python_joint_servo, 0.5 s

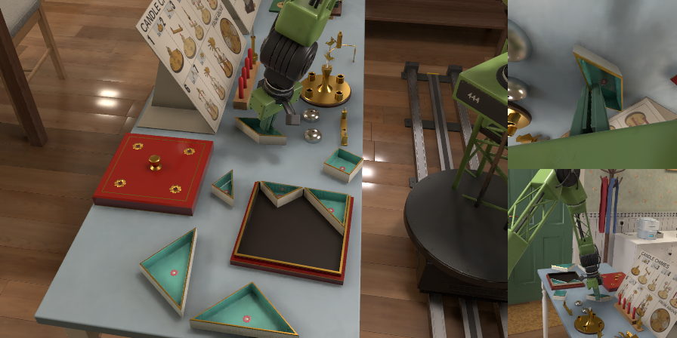R joints 15 38 121 -45 21 110, 713 -236 808, 3 -27 -96, 99 12 0, 2. Torso joints 554. Base. Camera 1245 539 1574, -39 -61 -69, -84 55 -1
arm.servo_j([0.258, 0.656, 2.116, -0.788, 0.370, 1.928])
arm.gripper.move(0.002)
torso.move(0.554)
base.move(0.000, 0.000, 0.000)

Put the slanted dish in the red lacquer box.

arm.servo_j([0.213, 0.573, 2.110, -0.668, 0.393, 1.636])
arm.gripper.move(0.000)
